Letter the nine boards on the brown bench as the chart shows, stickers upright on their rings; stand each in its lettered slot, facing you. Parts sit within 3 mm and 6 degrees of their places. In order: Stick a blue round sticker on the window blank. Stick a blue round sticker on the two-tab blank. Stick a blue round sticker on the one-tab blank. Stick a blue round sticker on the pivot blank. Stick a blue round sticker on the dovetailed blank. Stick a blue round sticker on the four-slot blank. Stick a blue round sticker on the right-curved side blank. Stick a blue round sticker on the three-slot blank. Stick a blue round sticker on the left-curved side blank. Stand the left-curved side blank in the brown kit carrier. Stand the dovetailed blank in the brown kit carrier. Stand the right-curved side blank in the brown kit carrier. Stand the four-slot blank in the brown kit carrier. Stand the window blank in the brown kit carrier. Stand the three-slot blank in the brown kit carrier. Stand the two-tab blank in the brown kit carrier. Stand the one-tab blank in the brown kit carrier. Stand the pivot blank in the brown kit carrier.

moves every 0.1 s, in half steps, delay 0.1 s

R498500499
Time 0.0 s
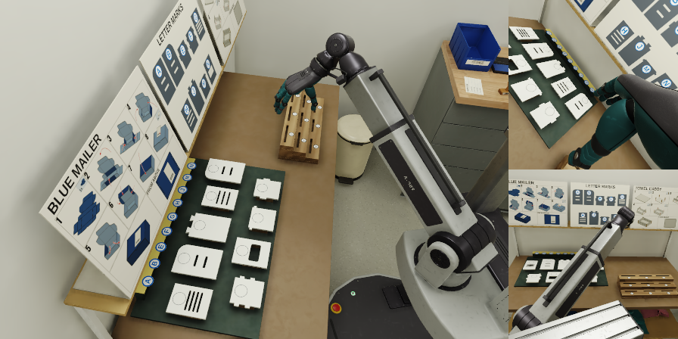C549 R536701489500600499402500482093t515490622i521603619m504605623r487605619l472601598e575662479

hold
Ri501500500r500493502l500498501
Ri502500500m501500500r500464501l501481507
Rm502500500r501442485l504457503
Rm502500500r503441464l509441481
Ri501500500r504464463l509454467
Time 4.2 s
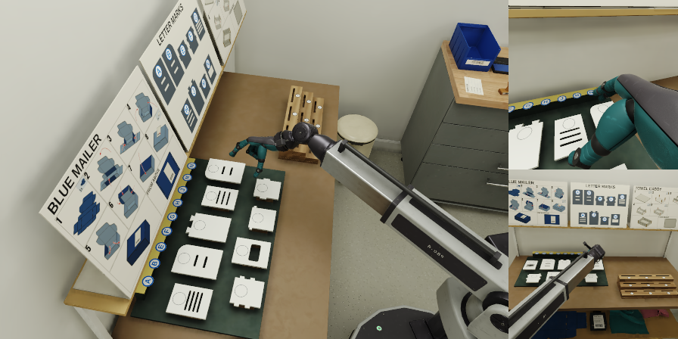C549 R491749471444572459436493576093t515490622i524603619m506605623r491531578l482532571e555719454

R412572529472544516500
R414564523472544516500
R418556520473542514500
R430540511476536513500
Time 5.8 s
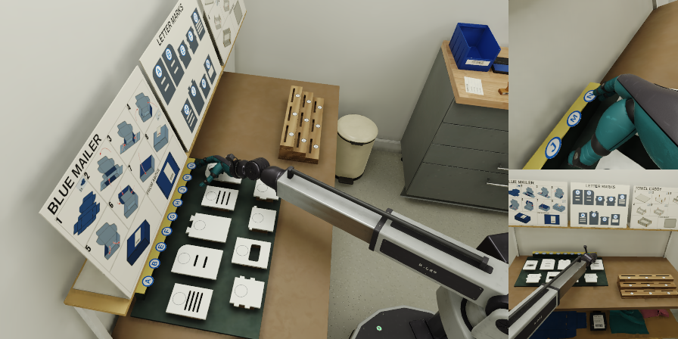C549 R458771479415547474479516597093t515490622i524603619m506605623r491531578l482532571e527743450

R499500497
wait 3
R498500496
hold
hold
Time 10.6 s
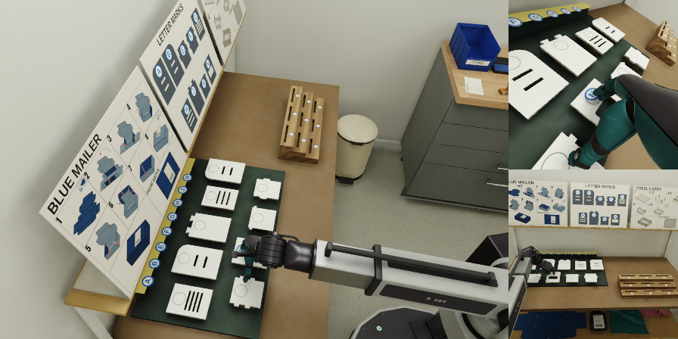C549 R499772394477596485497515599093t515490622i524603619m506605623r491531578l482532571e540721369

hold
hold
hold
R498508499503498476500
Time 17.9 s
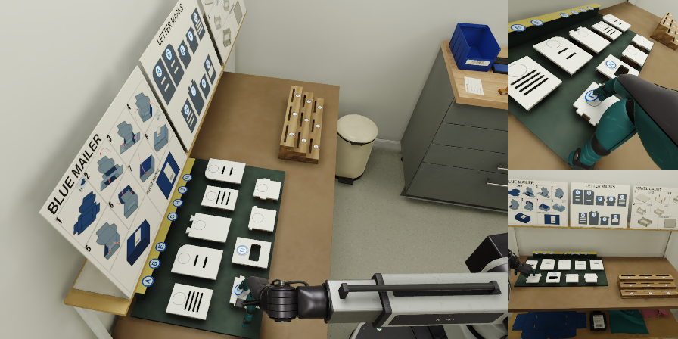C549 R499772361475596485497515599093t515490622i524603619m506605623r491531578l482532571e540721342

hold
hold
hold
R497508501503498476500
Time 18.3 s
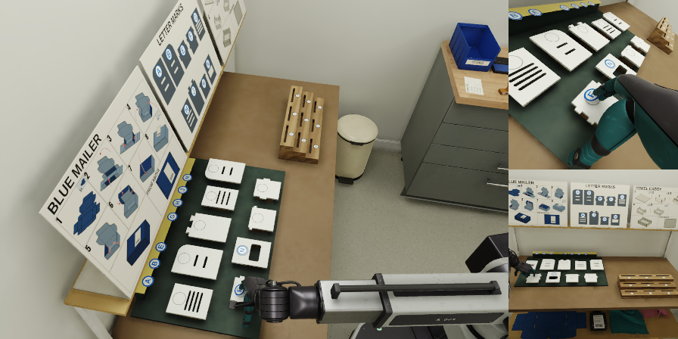C549 R499772361477596486497514599093t515490622i524603619m506605623r491531578l482532571e540721342

R497516501505498454500
R494518499505498449500
R492516498506498452500
R491516499505498454500
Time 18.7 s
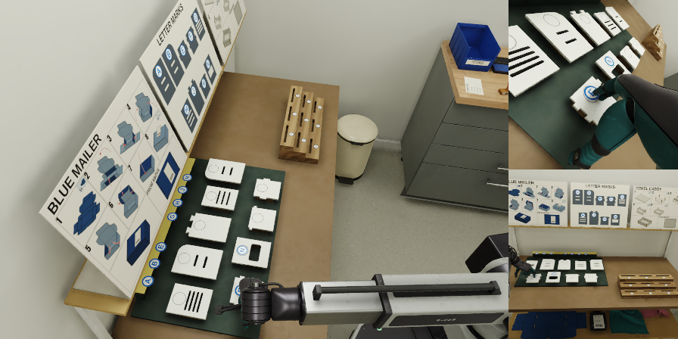C549 R500775361502599488499512599093t515490622i524603619m506605623r491531578l482532571e528721341

R488518500503500457500
R493516500500500472500
R497514501498500487500
hold
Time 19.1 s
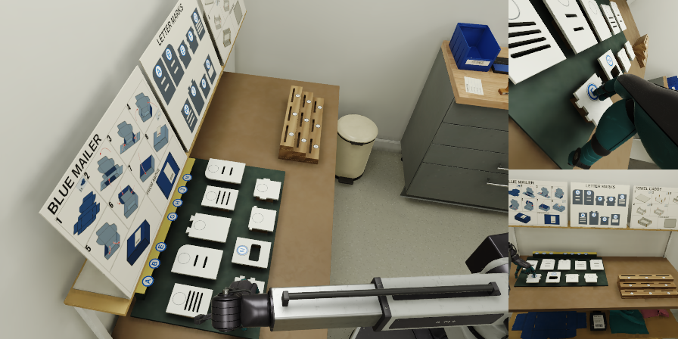C549 R499776361529595493501507600093t515490622i523604619m506606622r491531578l482532571e512724338

R502510501495500504500
R508500502491500527500
R514492504488500551500m501499501
R519490504488500558500m501498501
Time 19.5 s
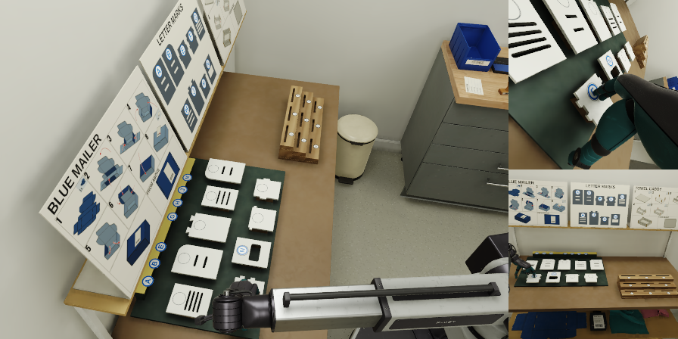C549 R499776360523597492500508600093t515490622i523604619m505606622r491531578l482532571e516724338

R517490503490500555500
R515486502491500550500
R514480504492500549500
R510476503495500544500m500501500
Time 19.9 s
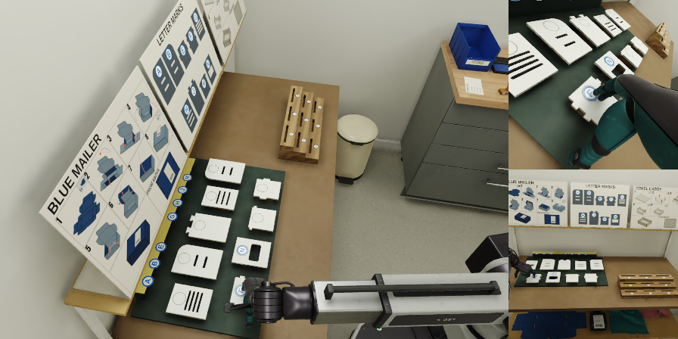C549 R501774361484598486495514599093t515490622i524603619m506604623r491531578l482532571e539721342

R506478501495502535500
R502488501498502520500
hold
hold
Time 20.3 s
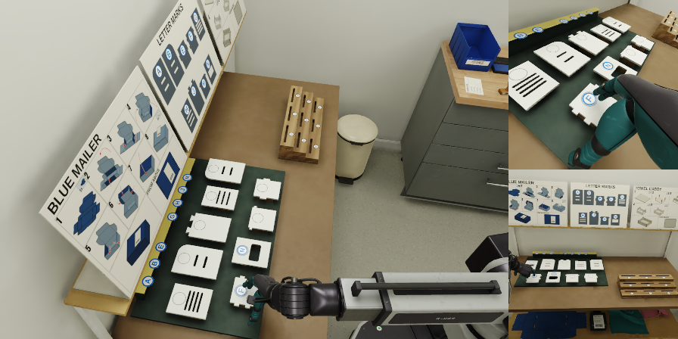C549 R502769361461590483492516598093t515490622i524603619m506605623r491531578l482532571e552721343

hold
R476498513499500506500
R447496529498498515500
R422502544497498524500
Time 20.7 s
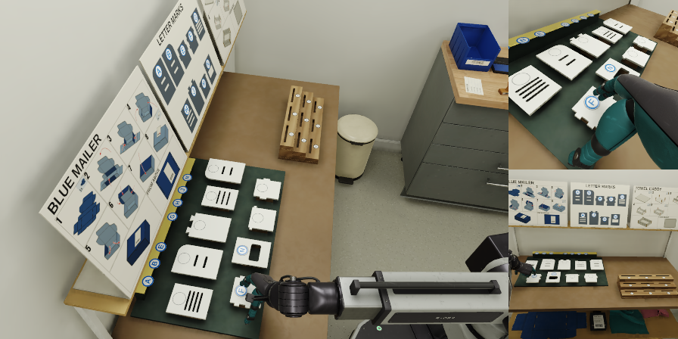C549 R498769363457589482492516598093t515490622i524603619m506605623r491531578l482532571e551721344

R407510554496500530500
R400512561494500536500
R397510562494498541500
R397506559496498542500
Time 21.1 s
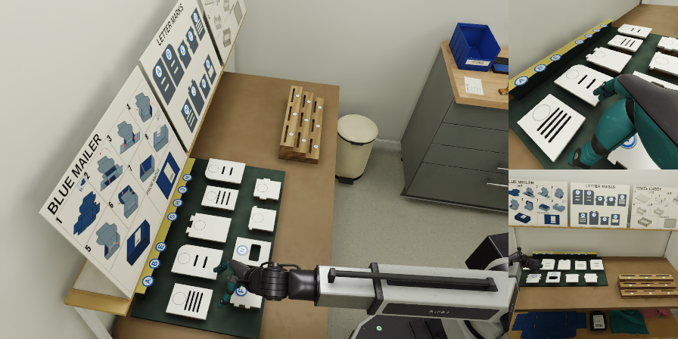C549 R475770376436574478486517598093t515490622i524603619m506605623r491531578l482532571e538729358

R398502557494498541500
R405502557494498536500
R414502553496500530500
R429502544498500522500
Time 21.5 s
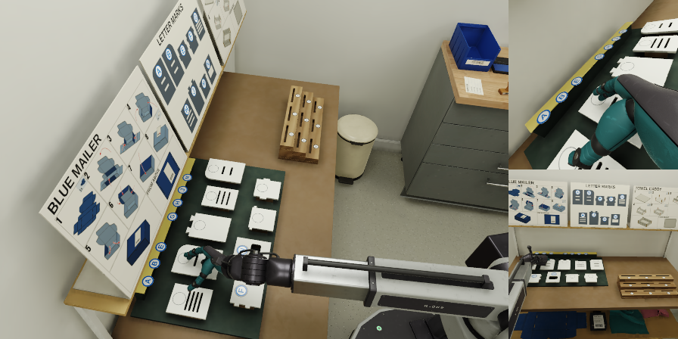C549 R456770386421556474481517597093t515490622i524603619m506605623r491531578l482532571e529736367

R442504538498500515500
R454506526498500511500
R464508518500500507500
R478504510
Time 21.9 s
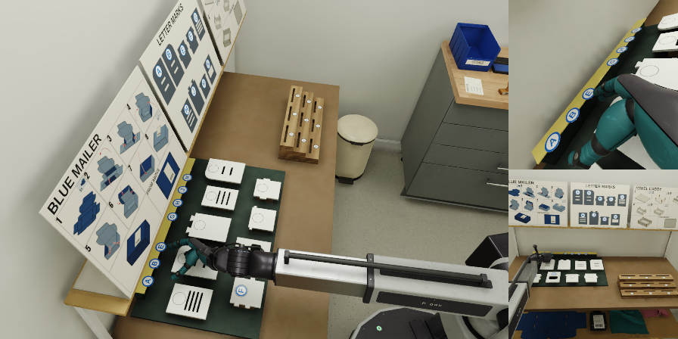C549 R444771393416547473479516596093t515490622i524603619m506605623r491531578l482532571e519741375

hold
hold
hold
hold
R498502499497500505500
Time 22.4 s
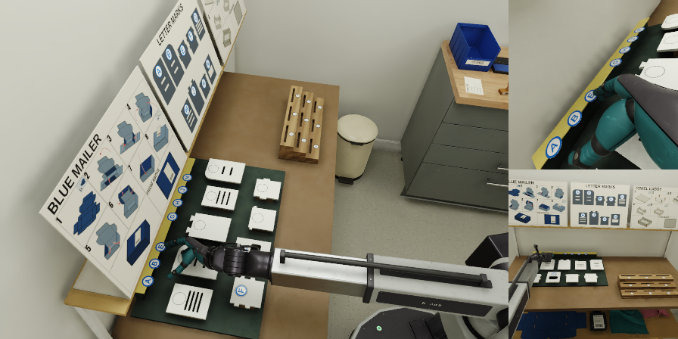C549 R442771394416547474478515596093t515490622i524603619m506605623r491531578l482532571e516743376

R497502498497500510500
R496500500497502512500
R500498500500502512500
R501492498500500507500
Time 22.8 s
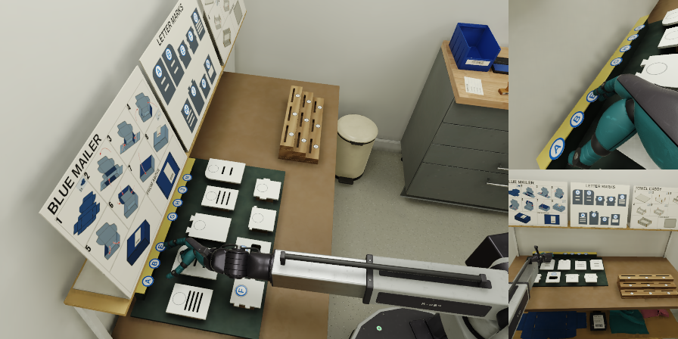C549 R442771394412540474478516596093t515490622i524603619m506605623r491531578l482532571e517745376

R500486500
R499482502
R502478504
R522476518
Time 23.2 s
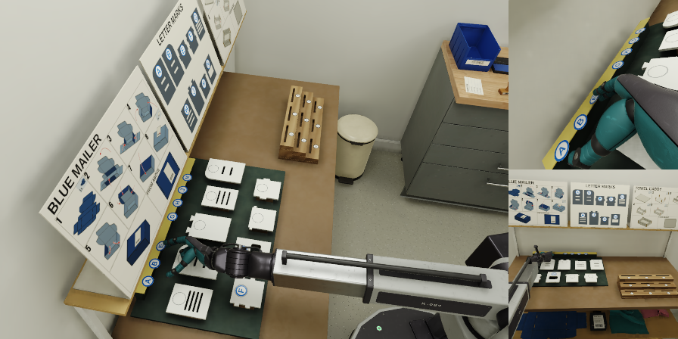C549 R442768394412539473478515596093t515490622i524603619m506605623r491531578l482532571e518744375

R545480537502500497500
R569490560501500494500
R584500577501500491500
R591506585502500489500
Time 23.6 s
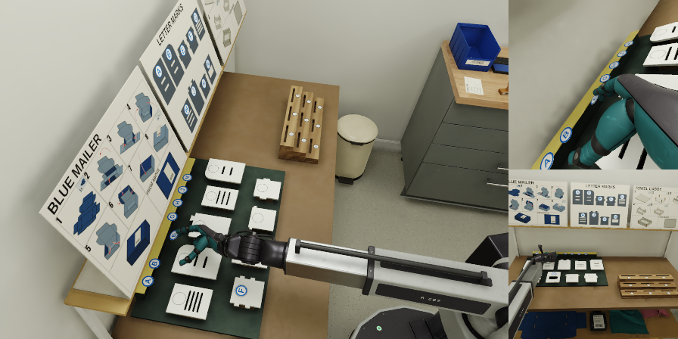C549 R453764404413541474478515596093t515490622i524603619m506605623r491531578l482532571e526739382

R593508586503500488500
R593506586502502485500
R593504586502502485500
R594500587502502485500
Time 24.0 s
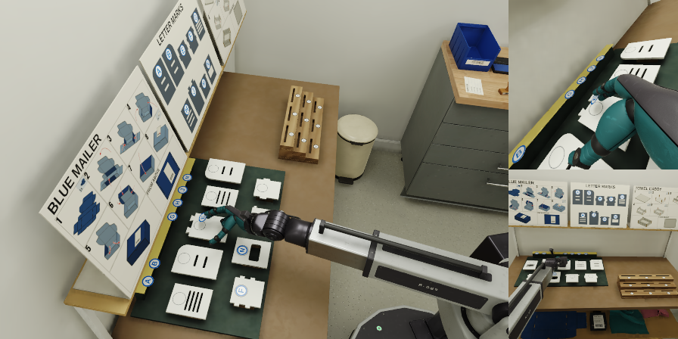C549 R476766425418551475480516597093t515490622i524603619m506605623r491531578l482532571e547736400

R595498586501502482500
R595496583501500482500
R593496582502500485500
R584496577503502488500
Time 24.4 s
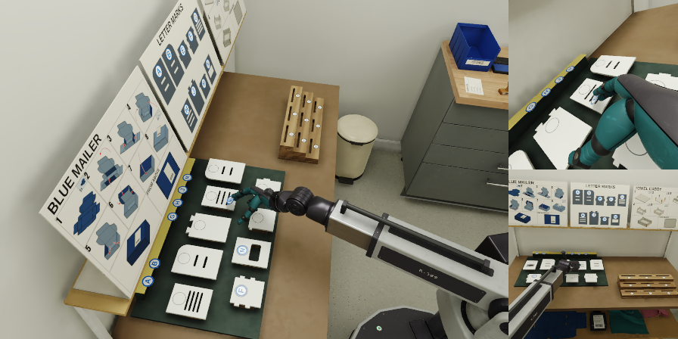C549 R497765443424560476483517597093t515490622i524603619m506605623r491531578l482532571e563731414

R575498566503502488500
R561502553502502489500
R549504543501500491500
R536510533501500494500
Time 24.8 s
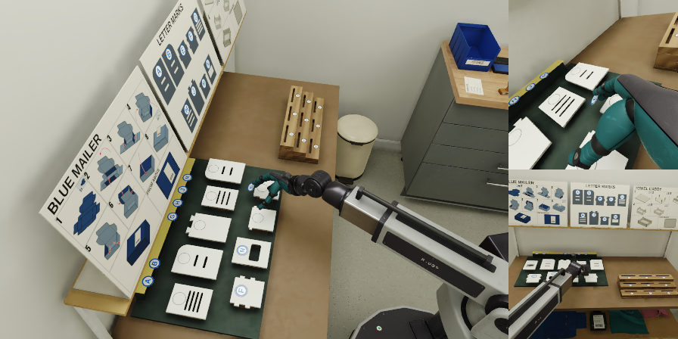C549 R512766455428565477484517597093t515490622i524603619m506605623r491531578l482532571e573729424

R525516524502502492500
R509516512503502483500
R496512502504502470500
R492510498505502454500
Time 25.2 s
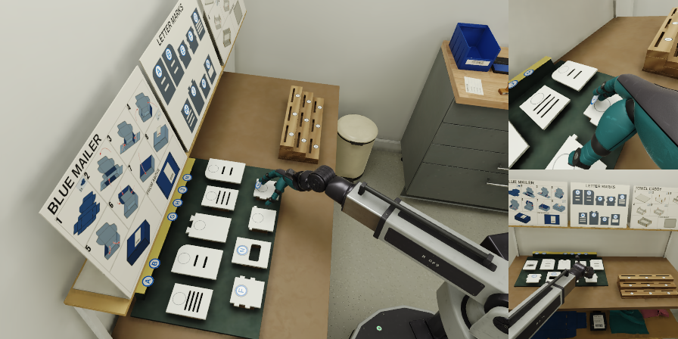C549 R515769459434572478487517598093t515490622i524603619m506605623r491531578l482532571e574729426

R495510497507504441500
R497512498508502440500
R495510497508502444500
R495506497505502465500
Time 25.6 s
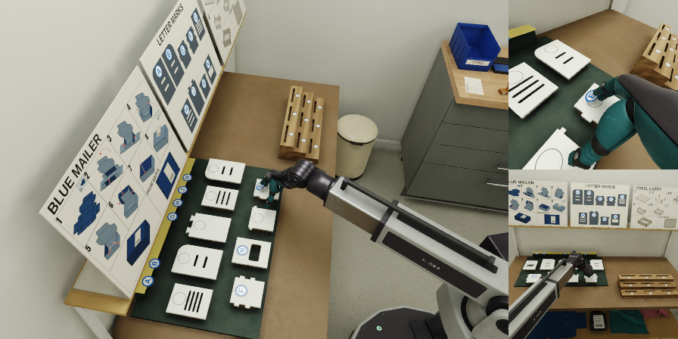C549 R516772459467593483495516599093t515490622i524603619m506605623r491531578l482532571e560722425

R497502498
hold
hold
hold
hold
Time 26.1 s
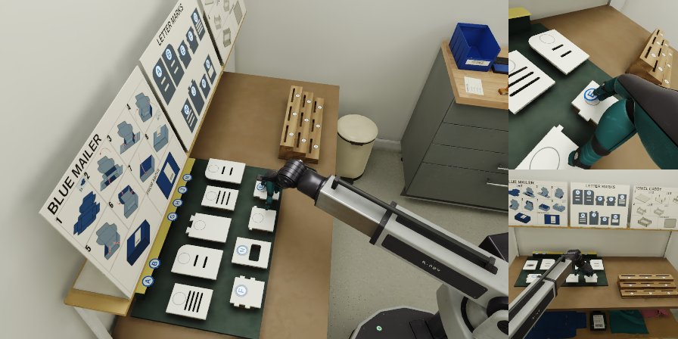C549 R516772459477596485497515599093t515490622i524603619m506605623r491531578l482532571e553721425

hold
hold
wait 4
R499508497504498474500
R499516497506496452500
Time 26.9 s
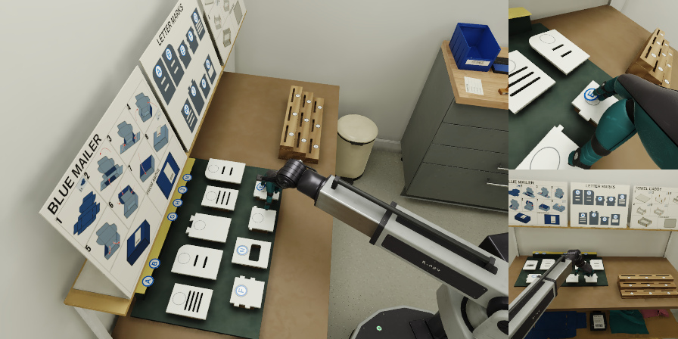C549 R517773459479597485497515599093t515490622i524603619m506605623r491531578l482532571e553721424

R494518499505496449500
R492516498505498454500
R489516498505500454500
R489520498504500455500m499500500
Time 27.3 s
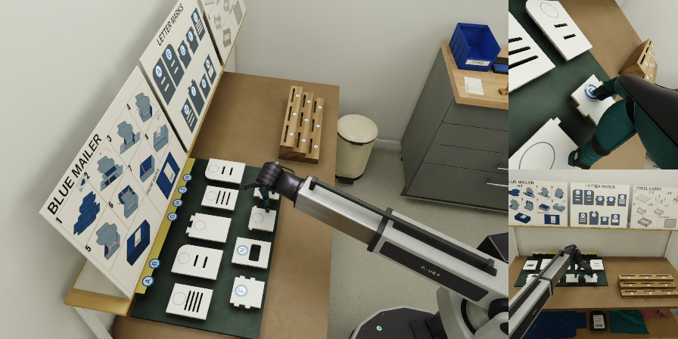C549 R517775459514598490500511599093t515490622i524603619m507606623r491531578l482532571e537722424

R494518499501500471500m499499500
hold
R500512500
R502510501495500504500m500498500
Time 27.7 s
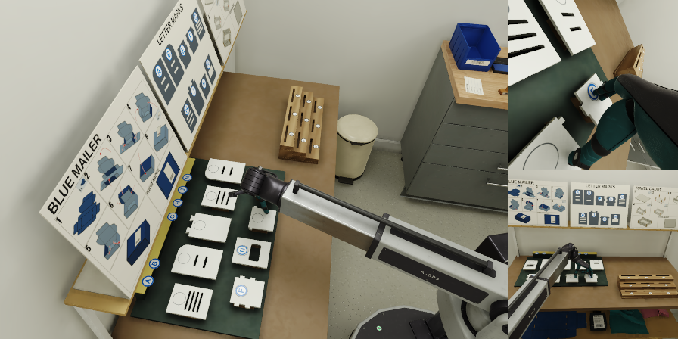C549 R516776458531595493501507600093t515490622i523604619m506606623r491531578l482532571e526725422

R508502502491500527500
R515492502486500550500
R518490501486500557500m501498501
R518490501490500555500m501498501
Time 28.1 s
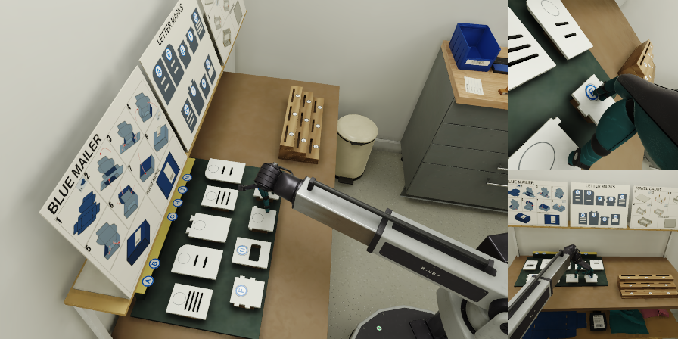C549 R517775459508599489498511599093t515490622i524603619m506605622r491531578l482532571e536722423

R516486500492500551500
R513480501493500547500
R509476501495500544500m500501500
R504478500495500535500
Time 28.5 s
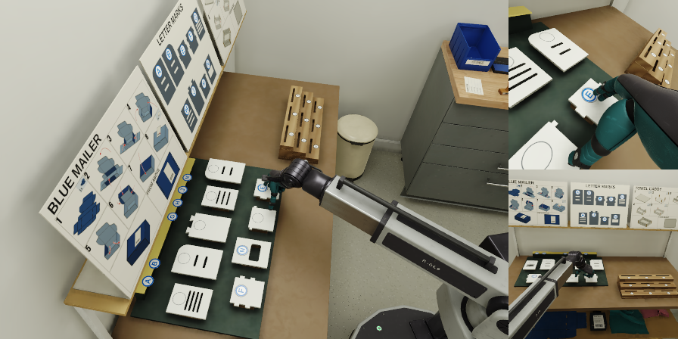C549 R519772459472595483493515599093t515490622i524603619m507604623r491531578l482532571e556721425

R503488499498500520500
R500496500
hold
hold
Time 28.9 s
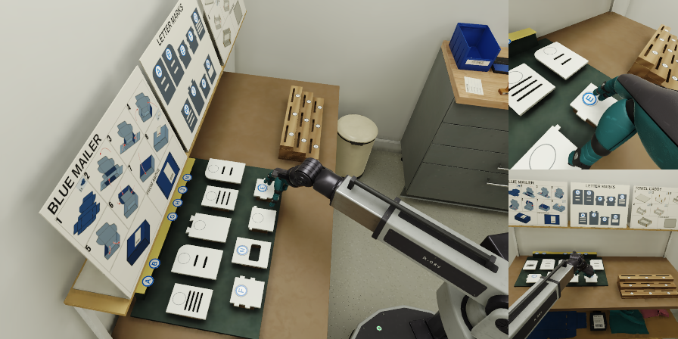C549 R519769459461590482491516598093t515490622i524603619m507605623r491531578l482532571e564721425

R471498501499500506500
R443496505499500513500
R417500510498500520500
R398504511496498526500
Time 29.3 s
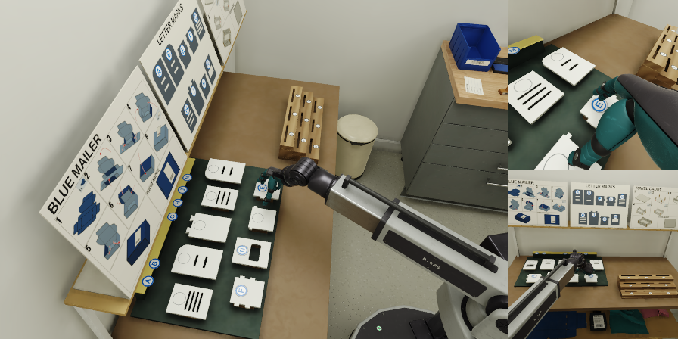C549 R509769460453586481490516598093t515490622i524603619m507605623r491531578l482532571e558722427

R388508512496498530500
R386508511496498533500
R386504511495500535500
R387504509494500536500
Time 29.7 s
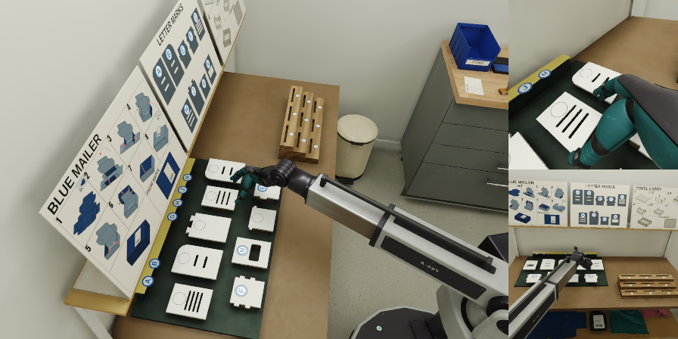C549 R484770462436573477485517597093t515490622i524603619m507605623r491531578l482532571e543729432

R395502507494500536500
R407504507496500533500
R425502508498500527500
R438504507497500524500
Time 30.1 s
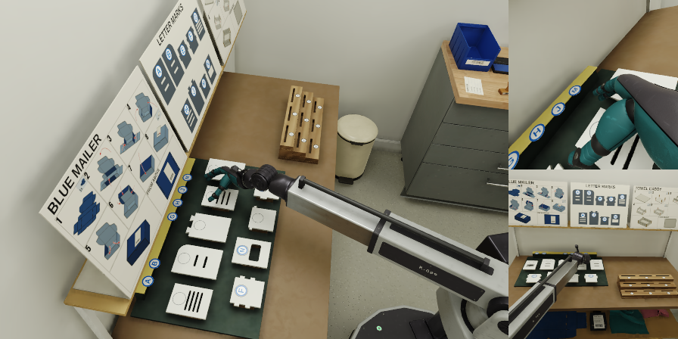C549 R465770464422557475481517597093t515490622i524603619m507605623r491531578l482532571e533736435

R451506503498500520500
R461508502498500515500
R478506501
hold
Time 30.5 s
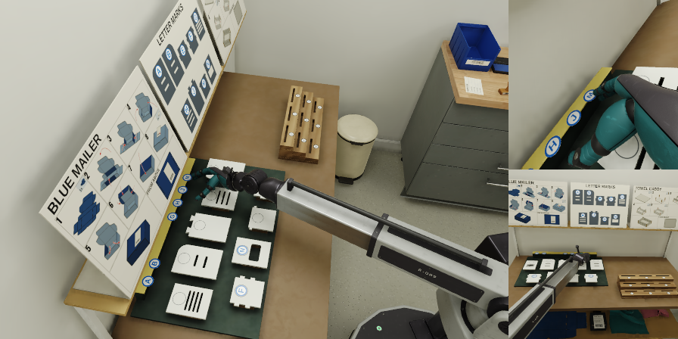C549 R455771465416547474479516596093t515490622i524603619m507605623r491531578l482532571e525743438

hold
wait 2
R498500496500500504500
R496500495499500509500
R498498496500500512500
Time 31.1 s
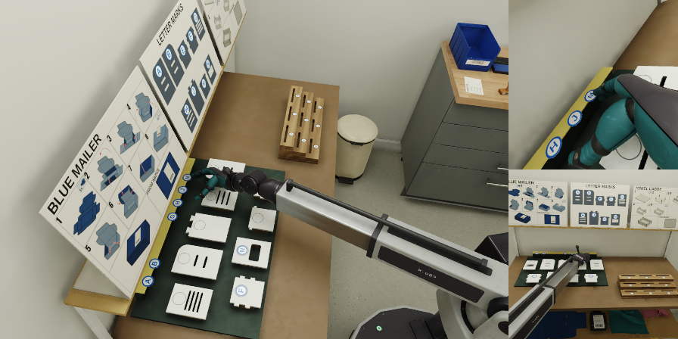C549 R455771465415545474478516596093t515490622i524603619m507605623r491531578l482532571e526743438

R498496499500500512500
R500492500499500509500
R500486500
R500480500
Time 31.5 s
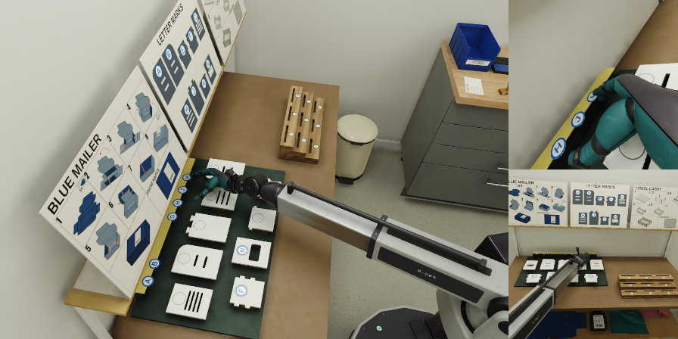C549 R454770465412538473477515596093t515490622i524603619m507605623r491531578l482532571e527745437

R505478496
R524478484500500496500
R547484468501500491500
R572494450502500489500
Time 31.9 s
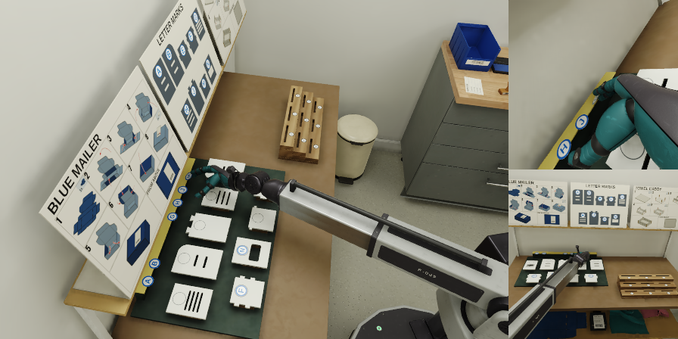C549 R458765463412540473478515596093t515490622i524603619m507605623r491531578l482532571e532740434

R590502435502500485500
R597506428501502482500
R598508426501502479500
R600504427502500478500
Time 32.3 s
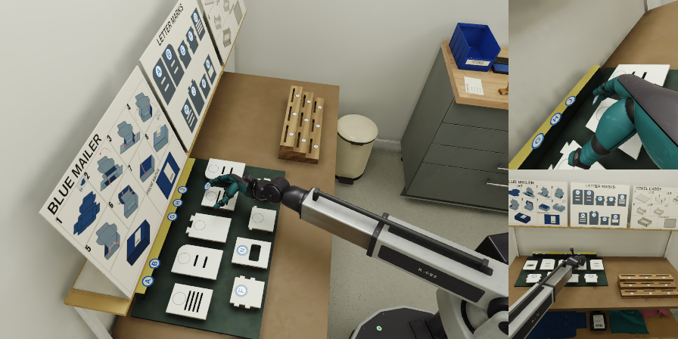C549 R478766449417550475481516597093t515490622i524603619m507605623r491531578l482532571e550736419

R599500429503500476500
R591498431502500480500
R579498438502500485500
R566498449501500487500
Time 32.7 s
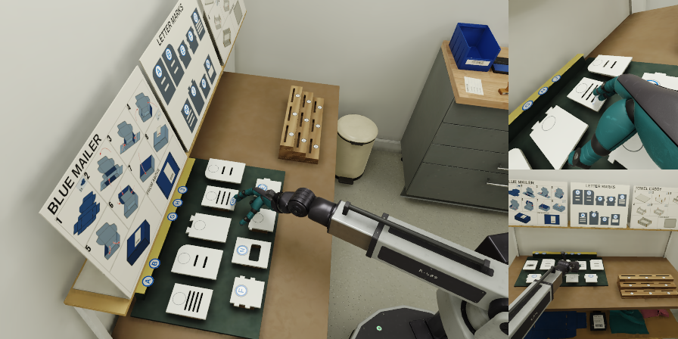C549 R499766435425562477484516597093t515490622i524603619m507605623r491531578l482532571e566731405

R554500460500500488500
R542508469501498491500
R529514475500498493500
R511514486500500484500
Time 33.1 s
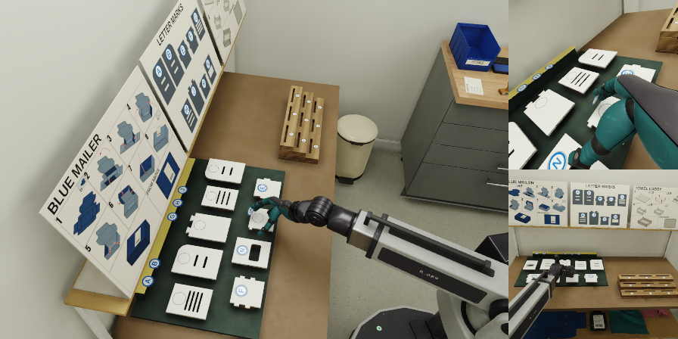C549 R510766427429566478485517597093t515490622i524603619m507605623r491531578l482532571e573730399

R497512493504502470500
R492510498507502453500
R496510500507502441500
R496510500507502439500
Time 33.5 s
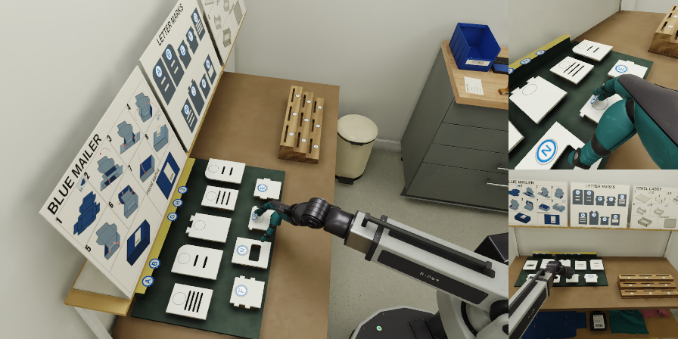C549 R511770426444580480489517598093t515490622i524603619m507605623r491531578l482532571e568726397

R496510500507502446500
R497506498505502465500
R497502498
hold
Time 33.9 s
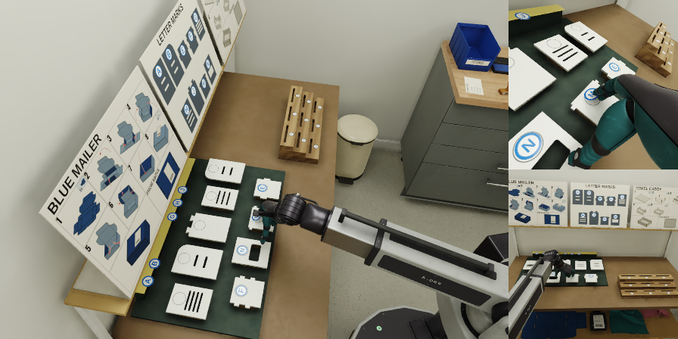C549 R512772426477596485497515599093t515490622i524603619m507605623r491531578l482532571e551721396

hold
hold
R498510499504498474500
R498518496506498452500
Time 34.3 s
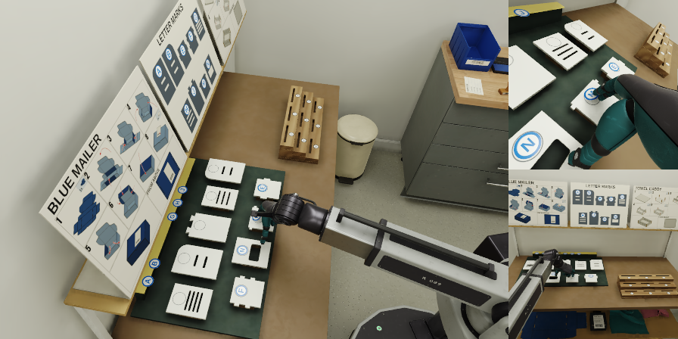C549 R513772426479597485497515599093t515490622i524603619m507605623r491531578l482532571e548721396

R491520495505500449500
R490516497505500454500
R489516498505500454500
R488520497504500455500m499500500
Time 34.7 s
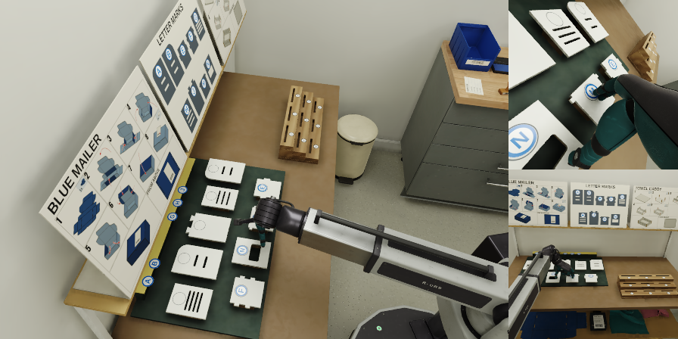C549 R513775425514598490501510599093t515490622i524603619m507605623r491531578l482532571e530723394

R491518499500500472500
R497514498497500489500
hold
R502510501495500504500
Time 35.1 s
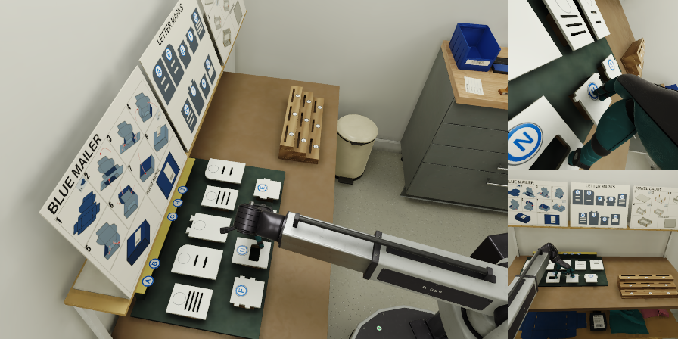C549 R512776425530595493503507600093t515490622i523604619m506606622r491531578l482532571e523725393

R508500502491500527500
R514492504487500548500
R518490501489500557500i501499500m501499501
R518492501490500555500
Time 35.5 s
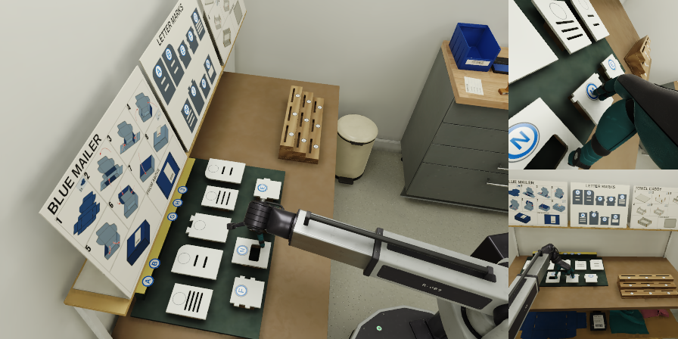C549 R513775425513599490501510599093t515490622i524604619m506605623r491531578l482532571e533722394

R516486500492500551500
R513480501493500550500i500501500
R507472500495500544500
R504466500496500537500
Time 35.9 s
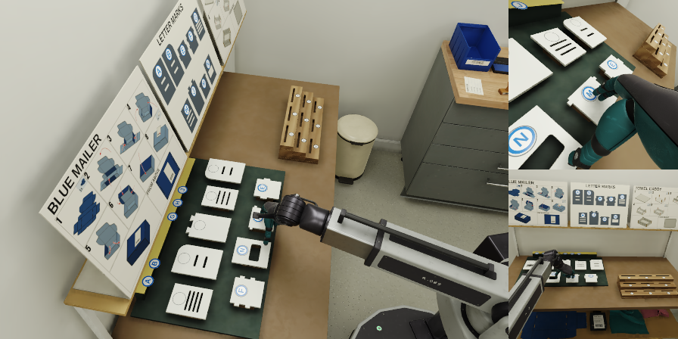C549 R515772425472595484495515599093t515490622i524604619m507605623r491531578l482532571e558721396

R503466499497500531500
R504472500499500525500
R503484499498500515500
hold
